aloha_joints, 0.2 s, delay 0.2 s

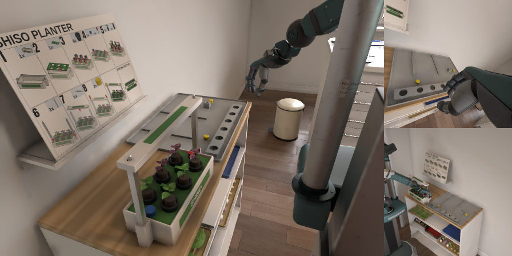R joints -56 -7 132 16 16, 280 372 1102, -11 13 -98, 73 69 1, 27, tips 15 26 124, 21 68 126, 4 68 126. Torso joints 649. Base. Camera -548 247 1438, 79 35 -51, 38 -92 -4
[-0.981, -0.126, 2.301, 0.288, 0.278, 0.29, 0.015, 0.026, 0.124, 0.021, 0.068, 0.126, 0.004, 0.068, 0.126, 0.649, 0.000, 0.000, 0.000]

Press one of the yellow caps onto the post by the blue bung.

[-0.842, 0.110, 2.279, 0.078, 0.278, 0.29, 0.015, 0.025, 0.124, 0.021, 0.069, 0.126, 0.004, 0.069, 0.126, 0.649, 0.000, 0.000, 0.000]
